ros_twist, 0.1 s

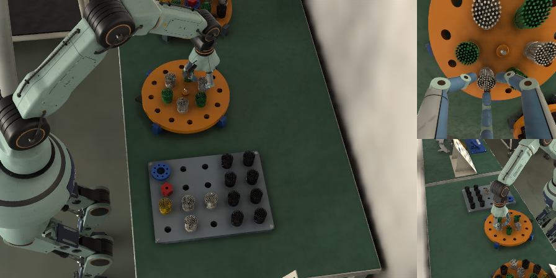R 495 236 94, 0 1 -100, -26 97 1, 40, tips 0 -29 145, 24 14 146, -24 14 146. Base. Camera 310 -954 1649, 9 52 -85, 99 -13 3

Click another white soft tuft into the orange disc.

twist: {linear: {x: 0.016, y: -0.121, z: 0.136}, angular: {x: 0.00, y: -0.01, z: 0.09}}
gripper: {position: 0.051}
thumb: {thumb_x: 0.000, thumb_y: 0.000, thumb_z: 0.000}
index: {index_x: 0.000, index_y: 0.000, index_z: 0.000}
middle: {middle_x: 0.000, middle_y: 0.000, middle_z: 0.000}
cmd_vel: {linear: {x: 0.000, y: 0.000}, angular: {z: 0.00}}
